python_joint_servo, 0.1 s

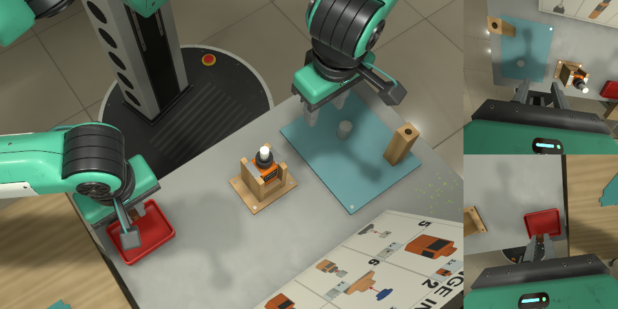R joints 124 90 -126 136 -91 88 -120, 365 -401 99, 0 1 -100, -26 -97 -1, 14. L joints 106 7 -99 95 -75 81 -109, 505 -90 165, 0 -1 -100, -26 -97 1, 45. Torso joints 560. Camera 681 -474 856, -31 30 -90, 76 65 -4
right.servo_j([2.158, 1.576, -2.194, 2.367, -1.595, 1.544, -2.087])
right.gripper.move(0.014)
left.servo_j([1.847, 0.120, -1.736, 1.660, -1.310, 1.411, -1.902])
left.gripper.move(0.045)
torso.move(0.560)

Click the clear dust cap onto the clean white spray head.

right.gripper.move(0.000)
left.servo_j([1.809, 0.214, -1.773, 1.714, -1.360, 1.388, -1.941])
